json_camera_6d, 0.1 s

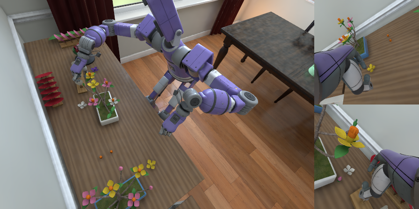R -469 -155 995, -14 65 74, -48 61 -63, 19, tips 17 23 107, 17 70 108, 7 43 74, -10 40 66. L 48 131 803, -11 56 82, 68 -56 47, 9, tips 17 -30 106, 18 -64 107, 7 -43 74, -10 -41 66. Base. Camera 923, 11 -55 -83
{"right": {"position": [-0.469, -0.155, 0.995], "rotation": [0.863, 0.450, -0.229, -0.484, 0.610, -0.627], "gripper": 0.019, "thumb": [0.017, 0.023, 0.107], "index": [0.017, 0.070, 0.108], "middle": [0.007, 0.043, 0.074], "ring": [-0.010, 0.040, 0.066]}, "left": {"position": [0.048, 0.131, 0.803], "rotation": [-0.726, -0.609, 0.318, 0.679, -0.565, 0.469], "gripper": 0.009, "thumb": [0.017, -0.030, 0.106], "index": [0.018, -0.064, 0.107], "middle": [0.007, -0.043, 0.074], "ring": [-0.010, -0.041, 0.066]}, "base": [0.000, 0.000, 0.000]}

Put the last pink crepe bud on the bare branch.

{"right": {"position": [-0.464, -0.110, 1.011], "rotation": [0.924, 0.355, -0.144, -0.353, 0.641, -0.682], "gripper": 0.018, "thumb": [0.017, 0.023, 0.106], "index": [0.017, 0.066, 0.108], "middle": [0.007, 0.043, 0.075], "ring": [-0.010, 0.039, 0.066]}, "left": {"position": [0.048, 0.131, 0.803], "rotation": [-0.726, -0.609, 0.318, 0.679, -0.565, 0.469], "gripper": 0.009, "thumb": [0.017, -0.030, 0.106], "index": [0.017, -0.065, 0.108], "middle": [0.007, -0.043, 0.073], "ring": [-0.010, -0.041, 0.066]}, "base": [0.000, 0.000, 0.000]}
